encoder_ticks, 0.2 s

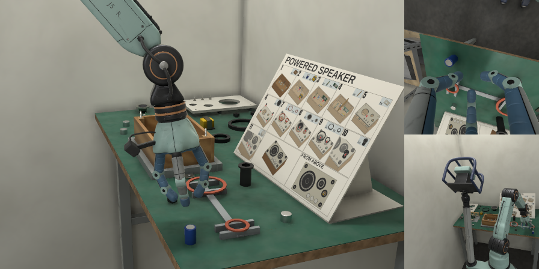R joints 19 21 109 -8 31 -83, 443 -197 67, 11 -17 -98, 34 93 -13, 37, tips 0 -27 147, 23 14 147, -23 13 147. Torso joints 209. Base. Camera 165 -1017 481, 34 89 -32, 93 -35 0
2270,2293,3285,1961,2404,1102,37,0,-27,147,23,14,147,-23,13,147,209,0,0,2048

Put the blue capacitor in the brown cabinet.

2282,2292,3290,1968,2393,1092,38,0,-27,147,23,13,147,-23,13,147,209,0,0,2048
